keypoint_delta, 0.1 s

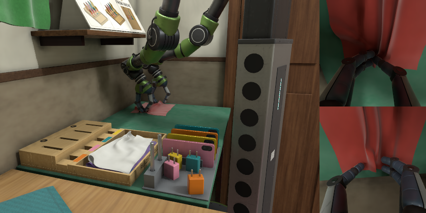R -1 327 1412, 0 100 0, -95 0 32, 39, tips 0 -28 145, 12 27 146, -12 28 146. L -83 333 1239, 0 100 0, 95 0 -32, 0, tips 0 6 145, 12 -4 147, -12 -5 146. Base. Camera 350, 0 25 97, 100 1 0

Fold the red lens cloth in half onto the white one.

R501499500494501502506500498t500505499i500498500m500498500 L500500500t500475485i500522487m500520489 B500500500
